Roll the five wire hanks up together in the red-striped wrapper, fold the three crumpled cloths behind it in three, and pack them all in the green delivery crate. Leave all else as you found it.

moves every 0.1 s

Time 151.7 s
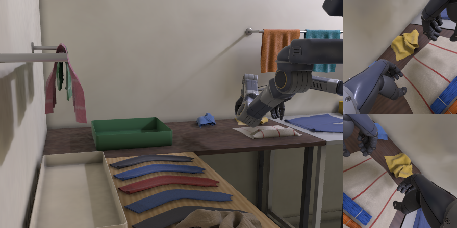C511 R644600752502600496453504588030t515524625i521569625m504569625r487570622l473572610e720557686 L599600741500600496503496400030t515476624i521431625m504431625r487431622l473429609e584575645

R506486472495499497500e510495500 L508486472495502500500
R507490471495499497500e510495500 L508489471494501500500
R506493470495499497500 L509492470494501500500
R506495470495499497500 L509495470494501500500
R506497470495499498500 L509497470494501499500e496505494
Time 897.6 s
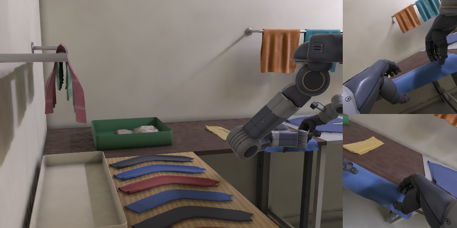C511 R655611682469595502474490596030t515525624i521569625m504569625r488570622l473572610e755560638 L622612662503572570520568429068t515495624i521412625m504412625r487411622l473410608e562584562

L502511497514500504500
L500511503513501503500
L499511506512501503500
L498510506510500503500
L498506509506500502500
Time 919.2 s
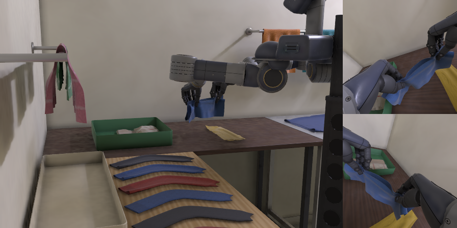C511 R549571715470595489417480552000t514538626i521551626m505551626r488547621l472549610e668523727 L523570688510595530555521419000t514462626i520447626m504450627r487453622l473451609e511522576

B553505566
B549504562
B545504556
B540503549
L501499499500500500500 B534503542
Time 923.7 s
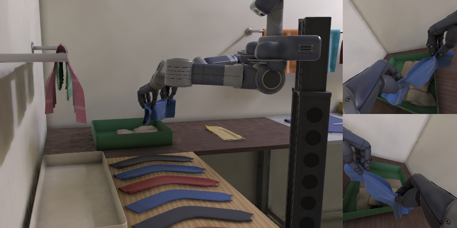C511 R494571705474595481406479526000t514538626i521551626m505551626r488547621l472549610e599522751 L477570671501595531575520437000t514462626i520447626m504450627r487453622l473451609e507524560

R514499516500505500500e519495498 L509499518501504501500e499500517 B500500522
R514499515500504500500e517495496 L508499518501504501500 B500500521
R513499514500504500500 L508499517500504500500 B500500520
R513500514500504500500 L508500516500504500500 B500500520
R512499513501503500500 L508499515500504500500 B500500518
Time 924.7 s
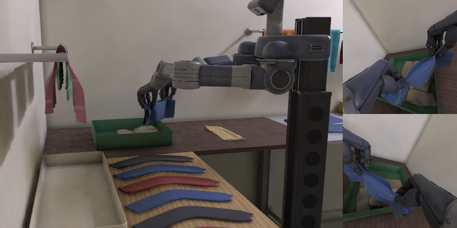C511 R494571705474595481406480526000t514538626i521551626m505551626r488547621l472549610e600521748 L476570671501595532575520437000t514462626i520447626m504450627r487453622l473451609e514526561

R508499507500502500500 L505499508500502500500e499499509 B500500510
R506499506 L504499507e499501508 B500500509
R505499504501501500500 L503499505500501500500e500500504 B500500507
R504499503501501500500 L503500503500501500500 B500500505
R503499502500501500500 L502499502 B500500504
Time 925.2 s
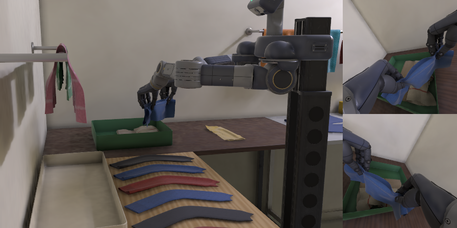C511 R494571705474595481406480526000t514538626i521551626m505551626r488547621l472549610e601521746 L476571671501595532575520438000t514462626i520447626m504450627r487453622l473451609e515526562

hold
L502499500
hold
hold
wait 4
R487499502501495501500 L493499499501495501500
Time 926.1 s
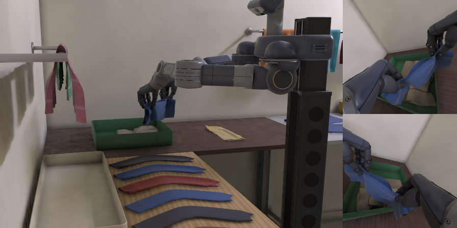C511 R494571705474595481406480526000t514538626i521551626m505551626r488547621l472549610e601521746 L477570671501595532576520438000t514462626i520447626m504450627r487453622l473451609e515526562

R474500504501490503500 L486500499502490503500
R468500505501489503500 L483501499502488503500
R468500505501489503500e472501503 L483501499502488503500
R468500505501489503500e473502503 L483500499501488503500
R469499505501490504500e473510502 L484499499501487504500
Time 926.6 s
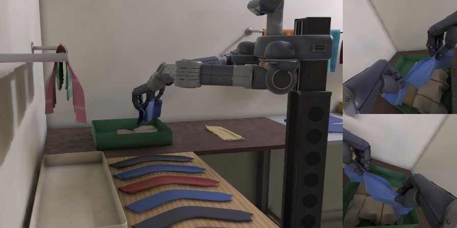C511 R477571707474594477403475507000t514538625i521551626m505551626r488547621l472549610e588522748 L467571671490594533586525455000t514462626i520447626m504451627r487453622l473451609e515526566

R469499504501490504500e474520502 L484499500501487504500
R468500504501489504500e471526501 L484500501501488503500
R468501504501489503500e469526498 L484501501501488503500
R468500503500489503500e467528495 L484501501500487503500
R468499502500489504500e468527493 L484500501500487503500
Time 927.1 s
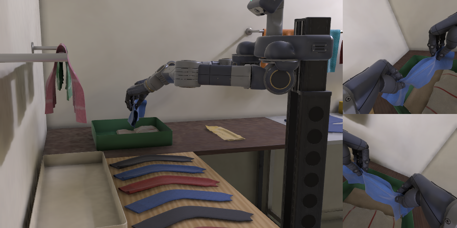C511 R459571709474592472406470487000t514538625i521551626m505551626r488547621l472549610e572534748 L457571672477592530592531477000t515462626i520447626m504451627r487453622l473451609e515526574

R468500502500490504500 L484501502500488504500
R469503500500491504500 L484504501500489504500
R471505498500493505500 L483505499501489505500e503505520
R471507498500494505500 L483507498501489505500e504504520
R471506498499494505500 L484507499500490505500
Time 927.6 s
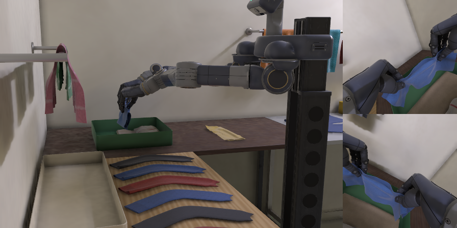C511 R441574709472590467411462473000t514538625i521551626m505551626r488547621l472549610e555546741 L446574672464590524592538497000t515462626i520447626m504451627r487453622l473451609e517529585

R471507497499494505500 L483507499500490505500
R473508497499495505500 L483507499500490505500
R481511497499497504500 L488511498500493504500
R490514497499499502500 L493515497500496503500
R493515497499501502500e492507492 L495516497501497502500
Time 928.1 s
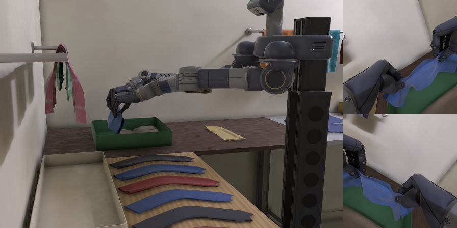C511 R429579708469587462416456467000t514538625i521551626m505551626r488547621l472549610e542552732 L438579671455587519589544510000t515462626i520447626m504451627r487453622l473451609e520534594

R494516497499501502500 L495516497501498502500
R494516498 L495516497500498502500
R494515498499501501500 L495515498500498502500
R496509497 L497509498
hold
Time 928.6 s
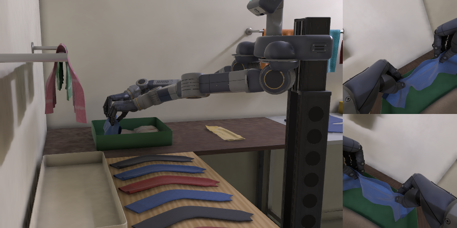C511 R425588707467586461417454469000t514538625i521551626m505551626r488547621l472549610e539556728 L434588671451586517587547514000t515462626i520447626m504451627r487453622l473451609e522540599

hold
L502499498
hold
hold
R501498499
R501497498 L502499498
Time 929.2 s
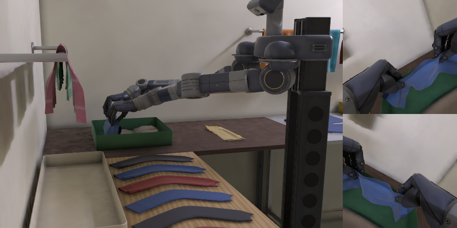C511 R425588707466586461417453469000t514538625i521551626m505551626r488547621l472549610e539556728 L434588670451586517587547514000t515462626i520447626m504451627r487453622l473451609e522540598

R502497498
hold
hold
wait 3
R501500499 L501500498
R500504499500501500500 L500505498501499500500
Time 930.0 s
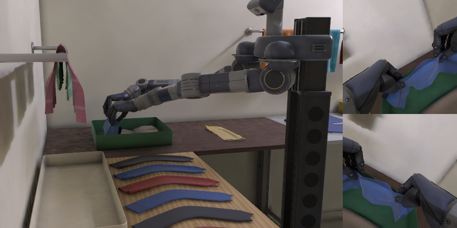C511 R425588707466586461417453469000t514538625i521551626m505551626r488547621l472549610e539556728 L435588670451586517587547514000t515462626i520447626m504451627r487453622l473451609e522540598

R499510498 L499510498
R499513498499502500500 L500513498501498500500
R500512498 L500512498501498501500
R504507500499502500500 L505508500501499501500
R509503501 L509503501
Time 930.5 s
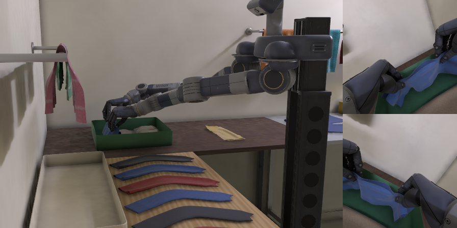C511 R424594706466585461416453473000t514538625i521551626m505551626r488547621l472549610e540560726 L434594670450585517587547517000t515462626i520447626m504451627r487453622l473451609e524544601

R512501502 L511500501501499500500e500497502
R512500502 L512500501
R512501502500501500500 L512500501500499500500
R512502501 L512502501500499500500
R513503502499501500500e511503506 L513504503501499500500
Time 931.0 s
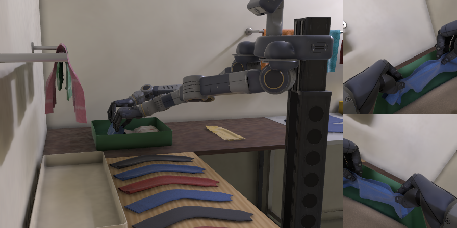C511 R430595708465585461415453474000t514538625i521551626m505551626r488547621l472549610e546562730 L440595671450585517586547519000t515462626i520447626m504451627r487453622l473451609e523543600

R514504503 L514505502
R515505503 L516505503500499500500
R515506502500501500500 L515505502
R513507502 L514507502501499500500
R512507502499501500500 L512508501
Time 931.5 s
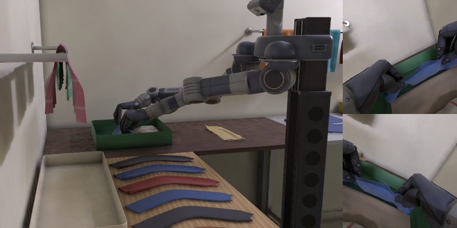C511 R437599710464585461415453476000t514538625i521551626m505551626r488547621l472549610e554566732 L447599673450585517586547521000t515462626i520447626m504451627r487453622l473451609e524544600

R511508501 L511509502501499501500
R510508502500501500500 L510508502
R509508501 L509508501500499500500
R508507501 L508508500
R507508500 L507508500
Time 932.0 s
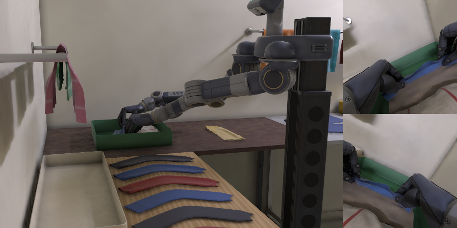C511 R442603711464584460415453478000t514538625i521551626m505551626r488547621l472549610e559570732 L451604675449584517585547522000t515462626i520447626m504451627r487453622l473451609e525547602

R506508501 L506507500
L504504500
hold
R501499499
hold
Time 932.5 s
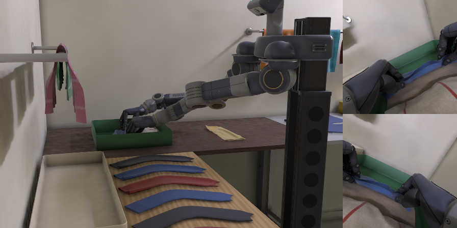C511 R443606712464584460415453478000t514538625i521551626m505551626r488547621l472549610e560571731 L453606675449584517585547522000t515462626i520447626m504451627r487453622l473451609e526549603

Rt503523492m500494497
R502499499t503516495i500494498m500499498r499505501l499504500 L502499499t502485494i500507497m500502497r500495500l499496500
R503498499t502501498i500508501m500508499r499514501l499511500 Lt501499498i501494500m500492499r500487500l498489501
R503498500t501492499i500513500m500512500r500516500l500516500 L502499499t500509499i501486500m500489498r500484500l499486500
Rt501489499i499514499m500513500r501510499l500512500 L503498500t500512500i500488499m500487499r501490499l500487500
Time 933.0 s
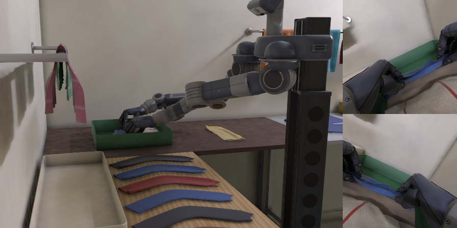C511 R444606712464584460415453478005t515537624i521556627m504558625r487559622l472559610e560571731 L453606675449584517585547523005t515462624i521441626m504444625r487442622l471441610e526549603

R502499499i500512499m500508500r500507499 Li500493499m500490500r500493500
R503498499t500496500i500505499m500503500r500504500l500504500 L503498500t500504500m500495501r500496500l501495500
R506497500500500499500e502496503 L506498500e500496501
R508497501i500499500e504495505 L508497500501500499500
R509497501 L508496500
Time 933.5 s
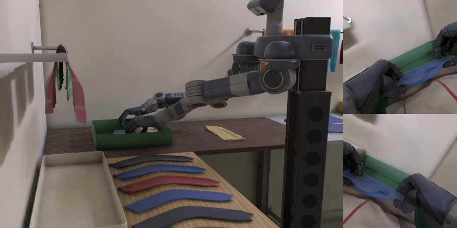C511 R446605712465585460414454478023t515528624i521566625m504566625r488566622l472567610e562570733 L456606676449585517586547523023t515472624i521434625m504435626r488434622l473432610e526547603

R508496501500500499500 L508496501500500499500
R507493501501500496500 L507494501501500497500
R506490501502500494500 L507491501502500494500
R506489500502500494500 L506490500502500493500
R506489500502500493500 L506489500501500493500
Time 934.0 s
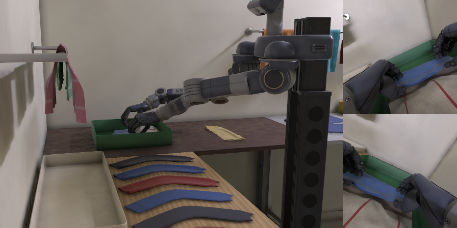C511 R449602713471588462411461477023t515528624i521565626m504566625r488566622l472568610e564565737 L459603677456588519589539524023t515472624i521434625m504435626r488434622l473432610e524545600

R506483500502498493500 L504483499501501493500
R504476500503497493500 L504477500501503492500
R503473499503497492500 L503473500501504492500e493483490
R503473499503497492500 L503473499501504492500e494484491
R502473499503496494500 L501473499501503493500e496485492
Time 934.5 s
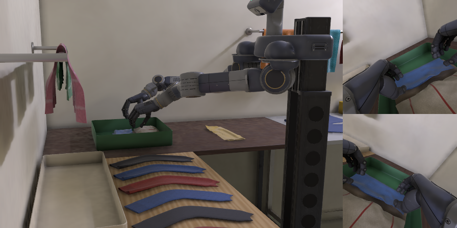C511 R452591714485593466408475471023t515528624i521565626m504566625r488566622l472568610e560552741 L461591677470593522595526520023t515472624i521434625m504435626r488434622l473432610e520538595

R501473499502496496500 L500474499501503495500e496486496
R500473499502497496500e487479501 L500474499500503496500
R500475499502497496500e488478500 L501475499500503496500
R500483498501498498500 L501483499501502497500
L501495498
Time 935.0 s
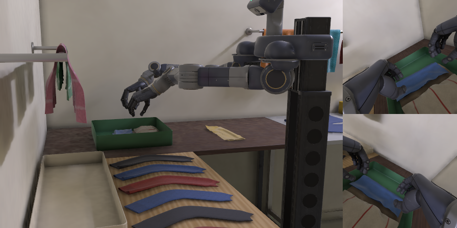C511 R452579714494595468408483465022t515528624i521565626m504566625r488566622l472568610e555541742 L462579677479595525597518515023t515472624i521434625m504435626r488434622l473432610e519531592

hold
R501499500
hold
hold
B498500497
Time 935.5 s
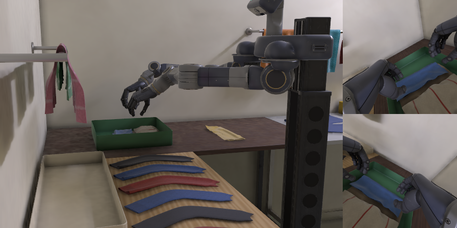C511 R452579714494595468408482465022t515528624i521565626m504566625r488566622l472568610e555541742 L461579677479595525597517515023t515472624i521434625m504435626r488434622l473432610e519531592

B493499488
B485499475
B477499463
B470498451
B464498442
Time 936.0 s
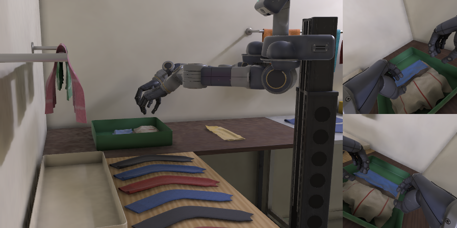C511 R467579728491595469405483473022t515528624i521565626m504566625r488566622l472568610e578541748 L474579690482595527598517506023t515472624i521434625m504435626r488434622l473432610e525531603

B459498434
B456499428
B455499425
B454499425
B455498426
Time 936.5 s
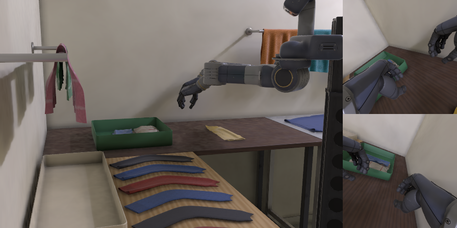C511 R530578764483595473402482502022t515528624i521565626m504566625r488566622l472568610e636541752 L525579726490595531596517478023t515472624i521434625m504435626r488434622l473432610e547531626

B457498430
B461499436
B466499444
B473499454
B480498466
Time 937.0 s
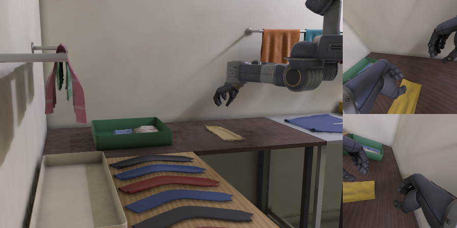C511 R584578778477595478405482524022t515528624i521565626m504566625r488566622l472568610e685541743 L571579743497595532588518456023t515472624i521434625m504435626r488434622l473432610e569531640

B488499479
B495499492
hold
hold
hold
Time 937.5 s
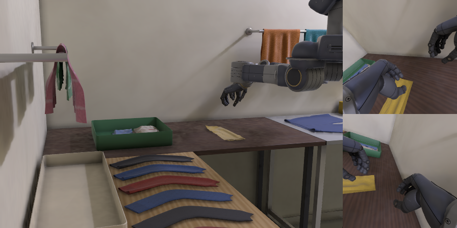C511 R592579780476595478406483528022t515528624i521565626m504566625r488566622l472568610e692541740 L578579745499595532587517453023t515472624i521434625m504435626r488434622l473432610e573531642

hold
R492502486500497500500t500499500i500501500m500501500r500501500l500501500 L500502485500496500500t500501500m500499500r500499500l500499500
R482507473500494500500 L497506472501492500500
R477509468500493499500 L495509467501491499500
R478508469499494499500e488503502 L496508467500491499500e487502490
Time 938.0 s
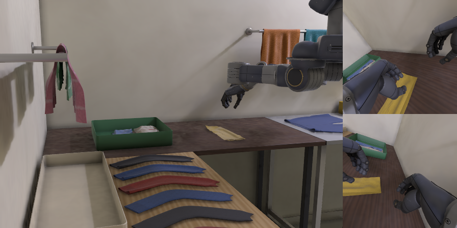C511 R587581771478595477404483521024t515527624i521566626m504567625r488567622l472568610e690543740 L578582736496594533591517461024t515473624i521434625m504434626r488433622l473431610e568532638

R479508469499494500500e487502502 L497508468500491500500e488501492
R480508470500494500500e486504502 L497507469500491500500e491502490
R479509469500493500500e484505501 L497508468500491499500e489504491
R479509469499493500500e483505501 L496508468500490499500e490505491
R478508469499494500500e482505501 L496508468500490500500e492505491
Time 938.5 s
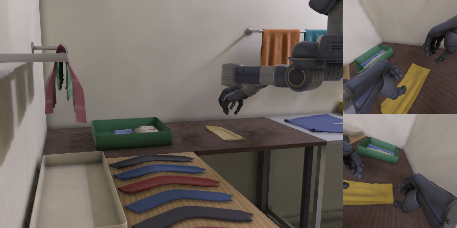C511 R575586755482594473402484509024t515527624i521566626m504567625r488567622l472568610e683545741 L576586719491594532596516478024t515473624i521434625m504434626r488433622l473431610e562533633

R479509471500494500500e482505501 L497509470500491500500e493506490
R485512478500496500500 L498512477500494500500e495506494
R490514485500498500500 L499515486500497500500e498509497
R493515488500498500500 L500516490500498500500e499511497
R493516489 L499517490499498500500e499510497
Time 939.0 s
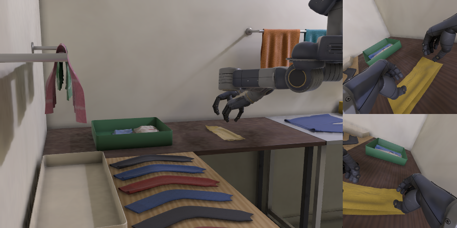C511 R567594744484594471401484502024t515527624i521566626m504567625r488567622l472568610e676548741 L574594708488594531598516488024t515473624i521434625m504434626r488433622l473431610e559537629

R492517489500499500500 L499516490500498500500e499509497
R493516489500499500500 L500515490500498499500e499510497
R496508493 L500508493500498500500e500505499
L500503497
R501499498 L501500499500500500500
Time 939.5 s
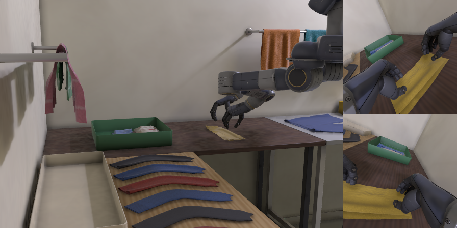C511 R564600741485594471401484501024t515527624i521566626m504567625r488567622l472568610e674551740 L574600705487594530598516491024t515473624i521434625m504434626r488433622l473431610e559541628

hold
R500501499 L500500499
R500507500 L499507499
R500514500 L499515500
R500518499 L500519500
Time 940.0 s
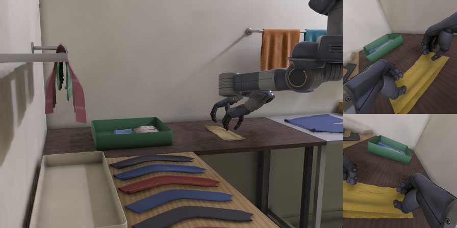C511 R564603741485594471401484501024t515527624i521566626m504567625r488567622l472568610e673553739 L574603705487594530598516491024t515473624i521434625m504434626r488433622l473431610e560543628

R499518499 L500518500
R499513499 L500513499e502504501
R500508499 L500508499
R501505499 L500505499
R501504499 L500504499
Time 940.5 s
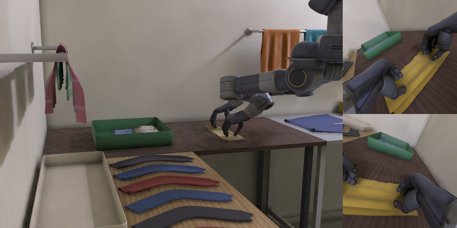C511 R564610741485594471401484501024t515527624i521566626m504567625r488567622l472568610e672558738 L574610705487594530598516491024t515473624i521434625m504434626r488433622l473431610e561546629

R500502499 L500502499
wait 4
R500500499
R500501499
hold
hold
R500500497500501500500 L498500497500502500500
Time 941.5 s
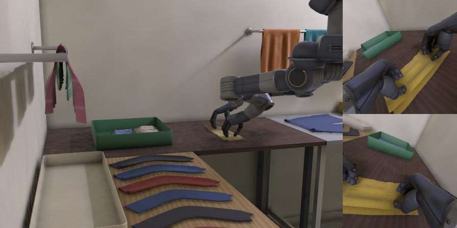C511 R564611741485594471401484501024t515527624i521566626m504567625r488567622l472568610e672558738 L574611705487594530598516491024t515473624i521434625m504434626r488433622l473431610e561546629

R501500495500503500500 L496500494500503500500t499500500
R501501494501504500500 L494500493500504500500
R501500493501505500500 L493500492500505500500
R501500492500506500500e505495502 L492500492500505500500
R501501492500506500500e505494502 L491500492500505500500t498501501
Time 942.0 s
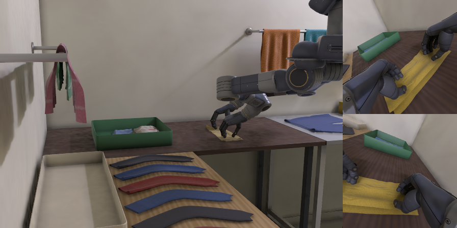C511 R564611739483595473402484509023t515528624i521566626m504567625r488567622l472568610e675556738 L570611702490595531597516484023t516472624i521434625m504434626r488433622l473431610e556545623

R501500492500506500500e504494502 L490500491501506501500
R501500491500506500500t500498501e503492503 L490500490500507501500
R501500490500507500500 L490500490500507500500
R502500490500507500500 L490500490500507500500
R502501490500508500500t500497501 L489500490500507500500t498500499e490493483
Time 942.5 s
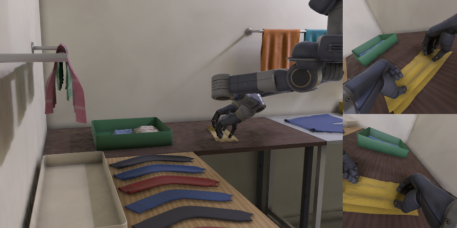C511 R565611735480595475403485521023t515529624i521566626m504567625r488567622l472568610e677551740 L565611697494594532595516472024t516473625i521434625m504434626r488433622l473431610e550543614

R501501489500508500500 L489500491500507500500e490492482
R501501488500508500500 L489500491500507500500t498501499e490493480
R502501487500508500500t501496500e497489503 L489500490500508500500t498501500e492493480
R502501486500507500500e499498500 L488500490500508500500e491493480
R501501486500507500500e501509498 L489500491500508500500e493493480
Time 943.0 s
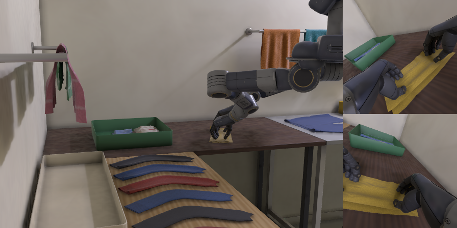C511 R565611730476595478407485534023t515528624i521566626m504567625r488567622l472568610e677545742 L560611693498595533590516460024t515473624i521434625m504434626r488433622l473431610e545539604

R501501487500508500500t500496500e502518495 L489500491501508500500e493495481
R501501488500509500500e503524493 L489500491500507500500e494493481
R501501488501509500500e502525492 L489500492500507500500e495493483
R501500488501508500500t500497501 L489500492500507500500
R501500487500508500500 L489500492500507500500t499500500
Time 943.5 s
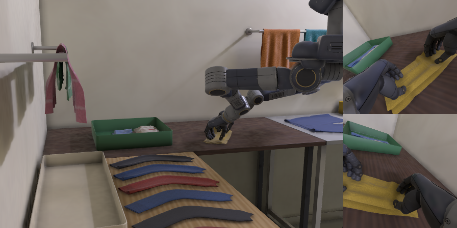C511 R566611723473595482414484548025t515527624i521566626m504567625r488567622l472568610e679556738 L553611688503594533583515446024t514473624i521434625m504434626r488433622l473431610e542535594

R500501488500508500500 L489500493500507501500
R500501488500507500500 L490500493500507501500t500501500
R500501489500507500500t500498501 L491500494500507500500
R501501489501507500500 L491500494501506500500
R501501489501506500500 L492500494501505500500
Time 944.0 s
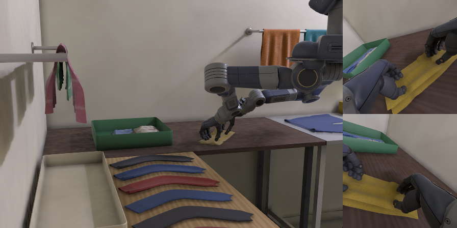C511 R566611718470594486421484559024t515527625i521566626m504567625r488567622l472568610e677565734 L548611685507594532575516436024t515473624i521434625m504434626r488433622l473431610e541532586

R500501490500506500500 L493500495500505500500
R500501491500506500500 L494500495500505500500e500491497
R501501492500505500500t499498500 L495500496500505500500e500493497
R501501493500504500500 L495500497500504500500e500495497
hold
